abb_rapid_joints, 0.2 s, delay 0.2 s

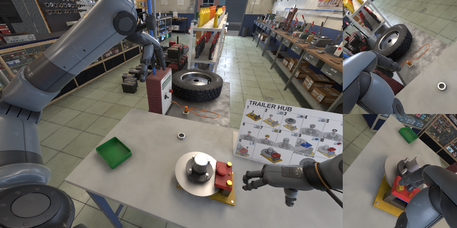R joints 61 86 -75 113 -58 47 115, 442 -147 1026, 5 -1 -100, 6 100 -1, 96, tips 17 -13 122, 29 106 123, 6 107 125, -13 40 67. L joints 50 81 -9 120 81 -97 45, 529 297 1316, 0 0 -100, -100 0 0, 96, tips 17 13 122, 29 -106 123, 6 -107 125, -18 -107 121. Torso joints 728. Head 25 37. Camera 128 37 1496, 72 34 -61, 43 -90 0
T_ROB_R: MoveAbsJ [60.7,86.3,-75.3,113.5,-58.2,46.6,115.2], vmax, fine, tool0;
T_ROB_R: g_MoveTo 96.0;
T_ROB_R: Set_thumb [16.9,-13.0,121.8];
T_ROB_R: Set_index [29.1,106.0,123.5];
T_ROB_R: Set_middle [5.6,107.0,124.6];
T_ROB_R: Set_ring [-13.1,40.4,66.6];
T_ROB_L: MoveAbsJ [49.7,81.4,-9.4,119.7,80.8,-97.5,44.5], vmax, fine, tool0;
T_ROB_L: g_MoveTo 96.0;
T_ROB_L: Set_thumb [16.9,12.7,121.9];
T_ROB_L: Set_index [29.1,-106.0,123.5];
T_ROB_L: Set_middle [5.6,-106.9,124.6];
T_ROB_L: Set_ring [-18.0,-107.0,121.0];
Set_torso [727.7];
Set_head [25.3,37.5];

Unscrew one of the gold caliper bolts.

T_ROB_R: MoveAbsJ [60.4,86.4,-75.9,113.5,-57.9,46.0,118.7], vmax, fine, tool0;
T_ROB_R: Set_thumb [16.8,-12.7,121.9];
T_ROB_R: Set_ring [-13.0,40.4,66.5];
